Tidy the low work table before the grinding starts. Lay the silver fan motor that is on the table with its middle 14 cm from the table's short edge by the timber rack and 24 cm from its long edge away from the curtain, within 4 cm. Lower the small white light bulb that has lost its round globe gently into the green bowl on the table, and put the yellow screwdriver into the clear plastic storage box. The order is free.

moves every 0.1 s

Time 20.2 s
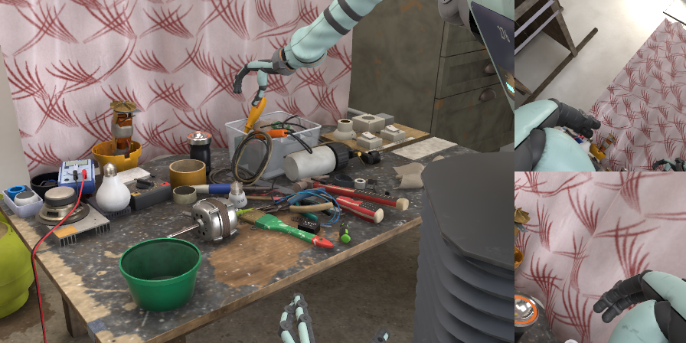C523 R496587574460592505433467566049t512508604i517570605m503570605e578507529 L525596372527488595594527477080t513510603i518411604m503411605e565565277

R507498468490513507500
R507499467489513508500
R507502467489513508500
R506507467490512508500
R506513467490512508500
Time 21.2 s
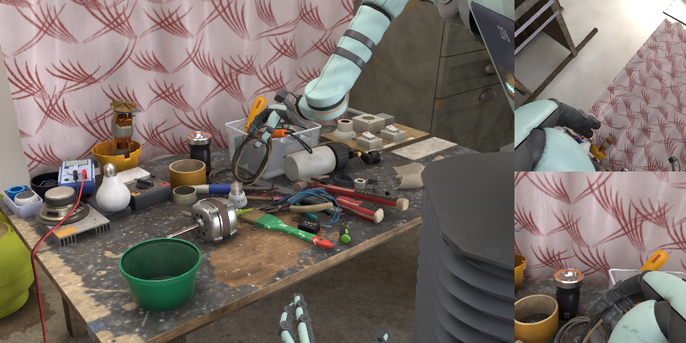C523 R502602535433575498485489598049t512508604i517570605m503570605e576514530 L525596372527488596594527477080t513510603i518411604m503411605e565565277

R505520469491512507500
R504517474492510506500
R503512481494507505500
R503507488497504503500
R502502494499502501500
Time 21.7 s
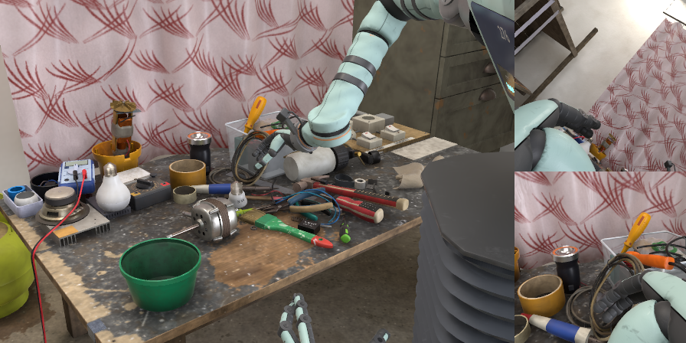C523 R503610524427568500500499600049t512508604i517570605m503570605e574526529 L525596372527488596594527477080t513510603i518411604m503411605e565565277

hold
hold
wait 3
R500499501
hold
R500499500
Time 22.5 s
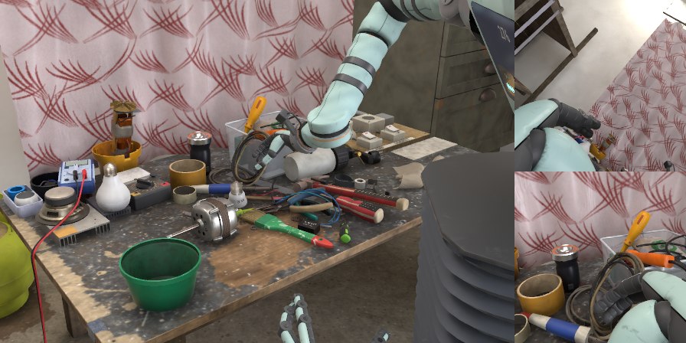C523 R503610525427568501500500600049t512508604i517570605m503570605e574527529 L525596372527487596594527477080t513510603i518411604m503411605e565565277

hold
hold
R499501500
R496505500
R492510500
R489515500
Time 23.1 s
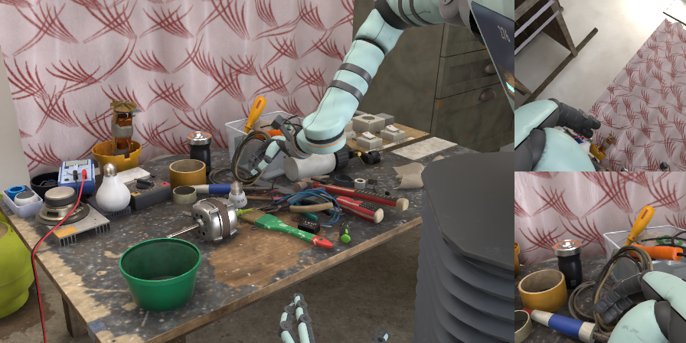C523 R500614525427568501500500600049t512508604i517570605m503570605e572530528 L525596372527487596594527477080t513510603i518411604m503411605e565565277

R487517499
R487517499
R488515500
R490512500
R493509499
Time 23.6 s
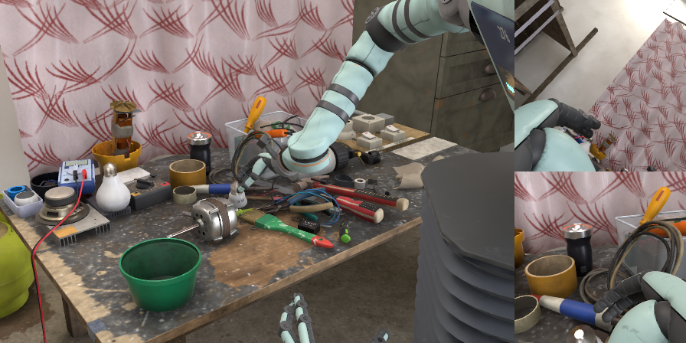C523 R493624525427568501500500600049t512508604i517570605m503570605e569540525 L525596372527488596594527477080t513510603i518411604m503411605e565565277

R495507500
R496505500
R498502499
R499500500
R500498500
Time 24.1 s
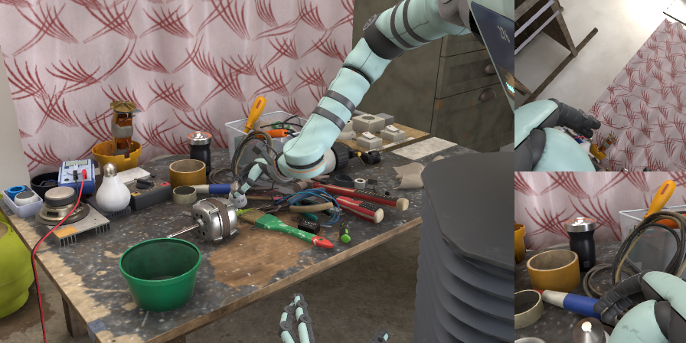C523 R492626525427568501500500600049t512508604i517570605m503570605e567543523 L525596372527487596594527477080t513510603i518411604m503411605e565565277

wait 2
Rt500504500i500497500m500497500
Rt500506500i500495500m500495500
Rm500495500
Rt500505500i500495500m500495500
Rt500504500i500495500m500495500
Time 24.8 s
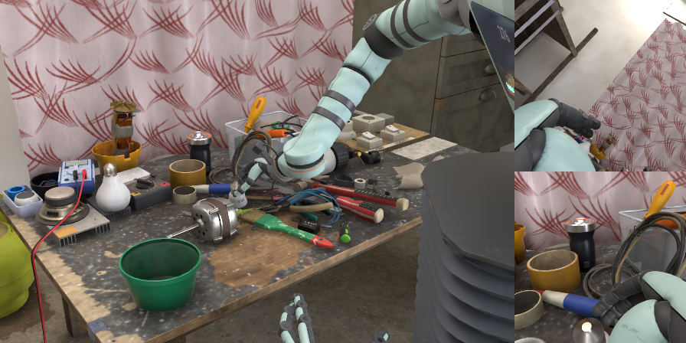C523 R492626525427568501500500600037t512514604i517565605m503564605e567543523 L525596372527487596594527477080t513510603i518411604m503411605e565565277

Rt500504500i500495500m500495500
Rt500504500i500495500m500495500
Rt500504500i500495500m500495500
Rt500504500i500495500m500495500
Rt500499500i500495500m500499500
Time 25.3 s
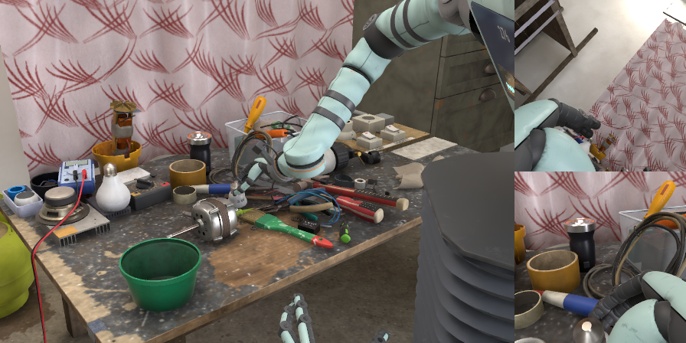C523 R492626525427568501500500600027t513518605i517557605m503558606e567543523 L525596372527487596594527477080t513510603i518411604m503411605e565565277

Rt500499500i500495500
Ri500495500m500500499
Ri500495500
Ri500495500
hold
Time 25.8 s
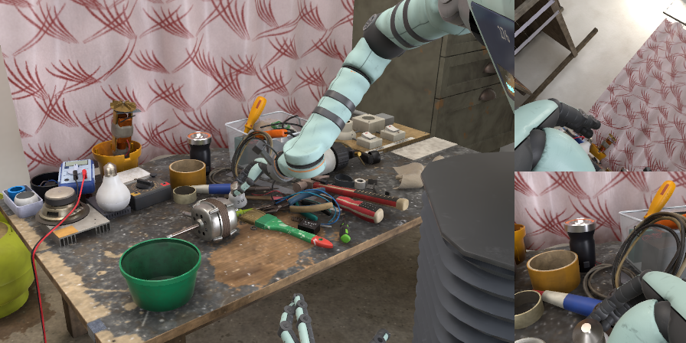C523 R492626525427568501500500600026t512516605i517551606m503558605e567543523 L525596372527487596594527477080t513510603i518411604m503411605e565565277

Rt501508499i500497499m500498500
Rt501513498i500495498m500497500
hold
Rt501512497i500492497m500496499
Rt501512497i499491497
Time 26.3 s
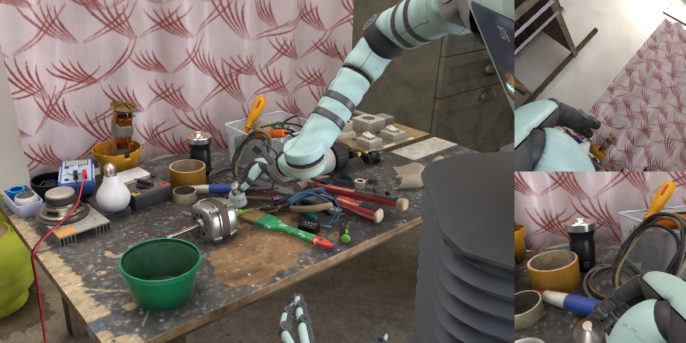C523 R492626525427568501500500600022t513519604i518551606m503558605e567543523 L525596372527487596594527477080t513510603i518411604m503411605e565565277

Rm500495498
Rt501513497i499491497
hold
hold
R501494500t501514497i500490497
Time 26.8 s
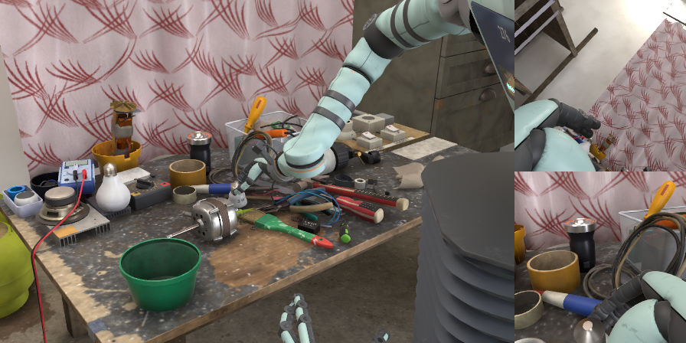C523 R492626525427568501500499600022t513519604i517551605m503557605e567543523 L525596372527487596594527477080t513510603i518411604m503411605e565565277

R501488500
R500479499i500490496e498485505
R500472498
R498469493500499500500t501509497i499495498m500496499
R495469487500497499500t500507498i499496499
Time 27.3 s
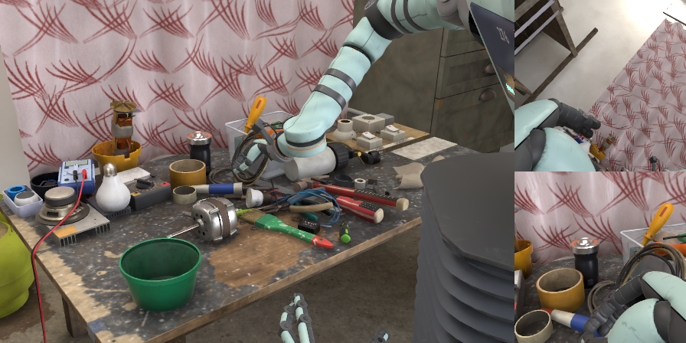C523 R491613523427569500499500600002t514533602i517542602m503552603e568534526 L525596372527487596594527477080t513510603i518411604m503411605e565565277

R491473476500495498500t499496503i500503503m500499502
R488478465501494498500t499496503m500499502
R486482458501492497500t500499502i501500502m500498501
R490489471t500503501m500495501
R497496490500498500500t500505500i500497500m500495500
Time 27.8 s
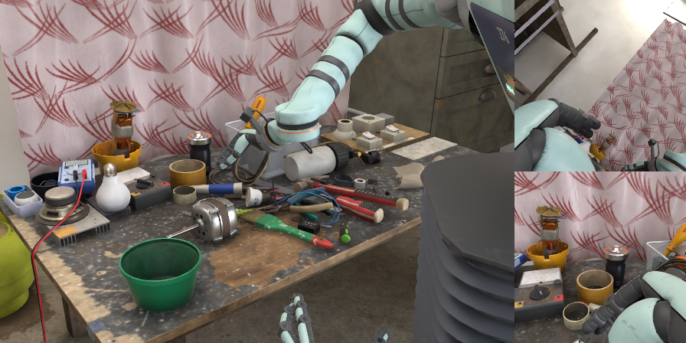C523 R485605507430572493489499599002t513531605i518543606m503548606e563532526 L525596372527487595594527477080t513510603i518411604m503411605e565565277

R500498499t500505500m500495500
R501498500500500500500t500505500m500494500
R503500502500500499500t500501501i500502501m500499501
R506501505501499497500t500489501i501514502m500512501
R512504512502498493500t500478500i501524501m500520500
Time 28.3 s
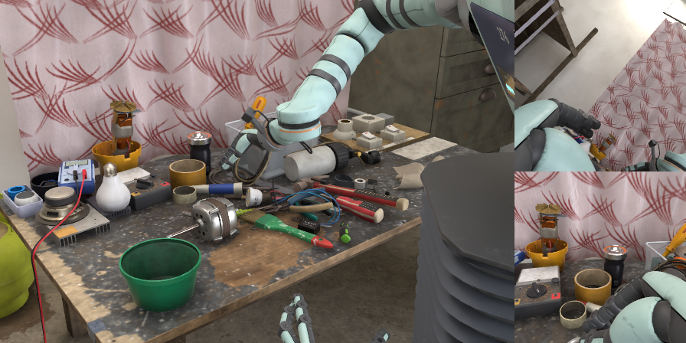C523 R487605508433574493488498599007t512529606i518548607m503550606e564532526 L525596372527487596594527477080t513510603i518411604m503411605e565565277

R519507518502497489500t500476499i500524499m500521499
R518507518502497490500i499518498m500516499
R512504511501498493500i499509498m500510499
R505504500500498495500e511511501
R501504495500497496500e528536498
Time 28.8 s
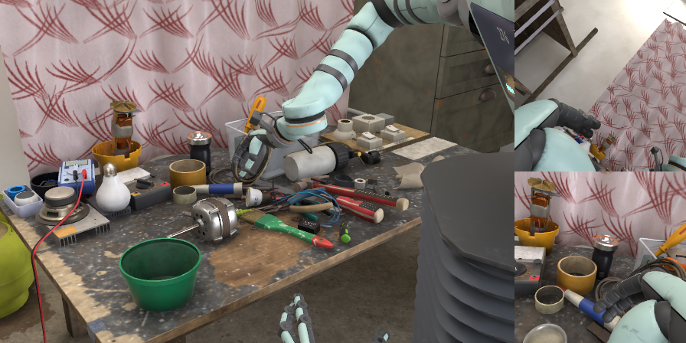C523 R493610513445583491482499598049t512509605i517570606m503570605e569529528 L525596372527487596594527477080t513510603i518411604m503411605e565565277

R506501507501499497500e545546495
R510499514502500497500e544542492
R510499512502500497500e534536489
R507500509501500497500e526532487
R506501508501500497500e520529486
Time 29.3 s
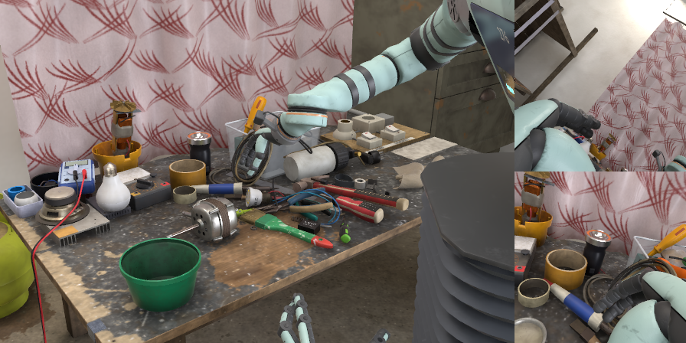C523 R498611519452587492481498598049t512508605i517570606m503570605e589549523 L525596372527488595594527477080t513510603i518411604m503411605e565565277

R510504510502499495500e525539476
R517507517503497491500e529551463
R519507519502497490500e522543464
R514506513502498492500e510526476
R507502506502499496500e502513487
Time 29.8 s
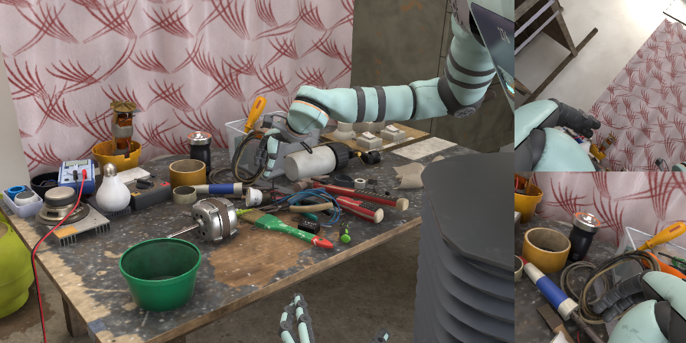C523 R506615526466594493477499597049t512508605i517570606m503570605e602568509 L525596372527488596594527477080t513510603i518411604m503411605e565565277

R503500502e499506495
Re498502499
hold
R500498499500500500500
R500498499
R500499500
R499503500
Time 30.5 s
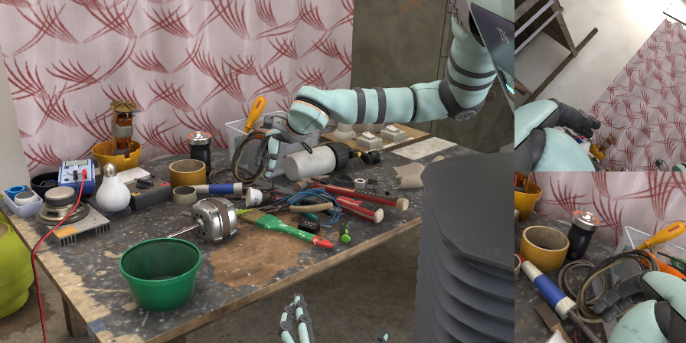C523 R506615527466594494477498597049t512508605i517570606m503570605e602570508 L525596372527487596594527477080t513510603i518411604m503411605e565565277

R498508499
R496515498
R494520498
R494521499
R494520499
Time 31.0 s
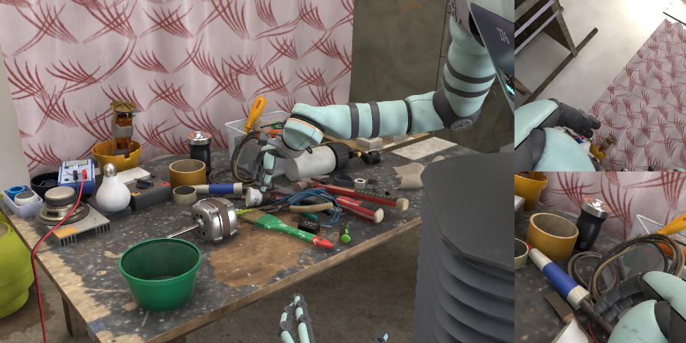C523 R504625526466594494477498597049t512508605i517570606m503570605e599574504 L525596372527487596594527477080t513510603i518411604m503411605e565566277

R495517498
R497512499
R498507500m501500501
R500503500
hold
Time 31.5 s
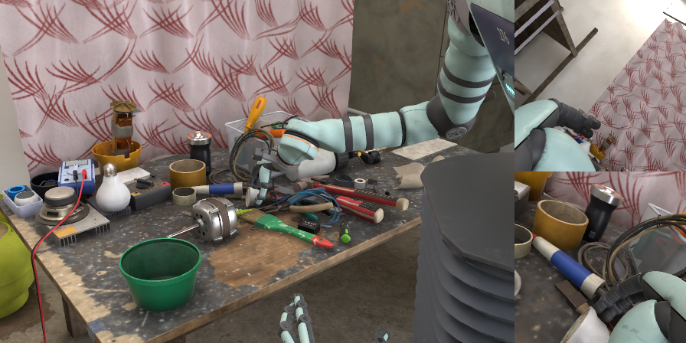C523 R502631526466594494477498597050t512508605i517570606m504570606e596577501 L525596372527487596594527477080t513510603i518411604m503411605e565565277

R501499500
hold
R500499500
Rm499500499
hold
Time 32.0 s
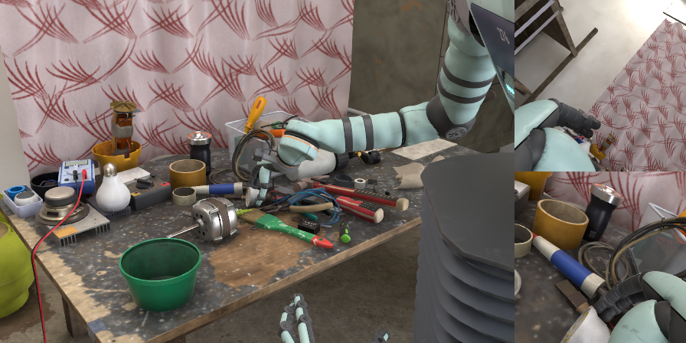C523 R502632526466594494477498597050t512508605i517570606m504570606e596577501 L525596372527487596594527477080t513510603i518411604m503411605e565566277

Rt500501500i500499500m499498499
Rt500505500i500496500m500495500
hold
Ri500495500m500495500
Rt500504500i500495500m500501500
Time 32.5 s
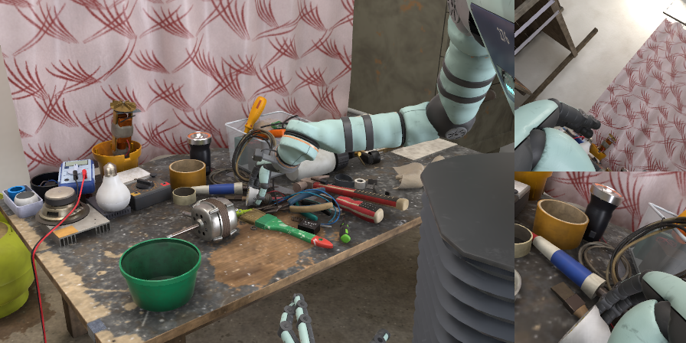C523 R501632526466594494477498597041t512512605i517566606m503566605e596577501 L525596372527487595594527477080t513510603i518411604m503411605e565565277

Rt500504500i500495500
Rt500499500i500494500
Rt500501500i500498500m500499500
Rt501506499i500497499m500497500
Rt501509499i500497499
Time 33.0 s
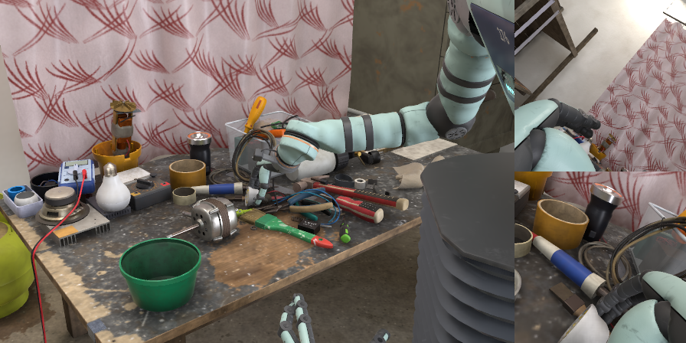C523 R501632526466594494477498597038t512514605i517561606m503566605e596577501 L525596372527487596594527477080t513510603i518411604m503411605e565565277

hold
Rt501508499i500494499m500497499
Rt501509499i500493499m500496499
Rt501511498i500492498m500495499
hold
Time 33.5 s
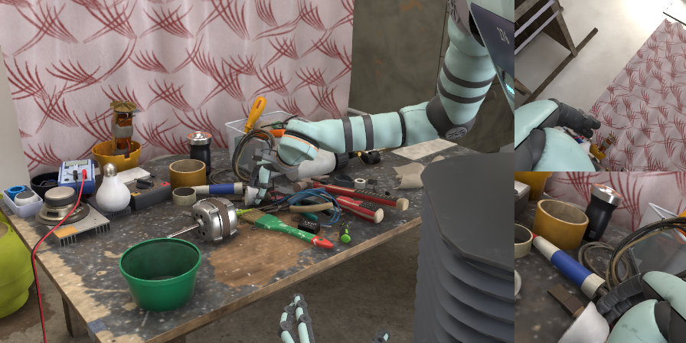C523 R501632526466594494477498597034t513516604i518561605m503564605e596577501 L525596372527487595594527477080t513510603i518411604m503411605e565565277

Rt500512498i500491499
R501497500t501512498i500490498m500497500
R501494499i500489498
R500487500t502512498i499488498m500497500
R500480500i499487497
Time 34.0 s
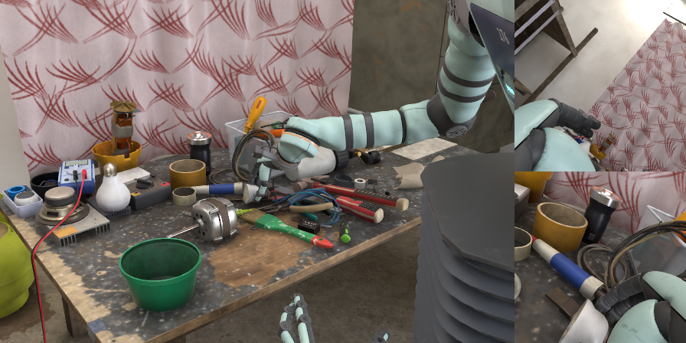C523 R502629526466594494477498597030t512518604i518561606m504560604e596576502 L525596372527487596594527477080t513510603i518411604m503411605e565566277

R500475499t502513497
R500470498m500498500
R496470491500499500500
R492472481t502514497i499486497e490496505
R487477470500498500500
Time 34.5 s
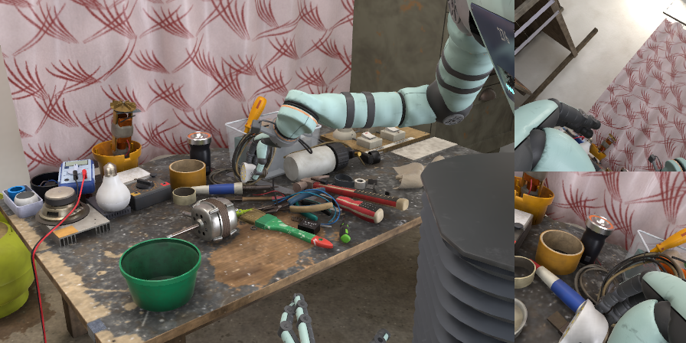C523 R500615521466594493476498597029t512518604i518561606m503558605e595572507 L525596372527487596594527477080t513510603i518411604m503411605e565565277

R482482462500497500500
R480485457500497500500
R479486454
R479486453499497500500t503516496m500498499
R479486454499496500500
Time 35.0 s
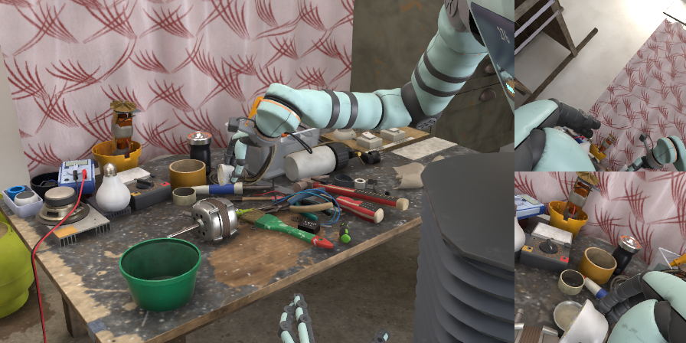C523 R488607498467594492472498596029t512518604i518561606m503558605e580574505 L525596372527487595594527477080t513510603i518411604m503411605e565565277

R479489455500497500500
R479492454500497500500i499485496
R480496455499497500500
R480500456499497500500
R480502457500497500500
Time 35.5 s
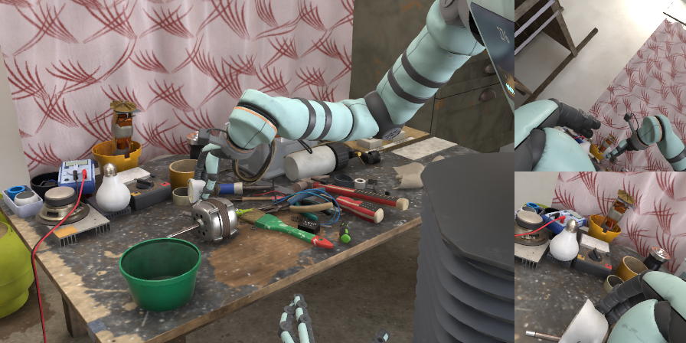C523 R476604473467594490466498594028t513519604i517561606m503558604e560576496 L525596372527487595594527477080t513510603i518411604m503411605e565565277

R481503457500497500500
R481504457
R481504457499498501500
R482503460499497501500
R484502464500497500500
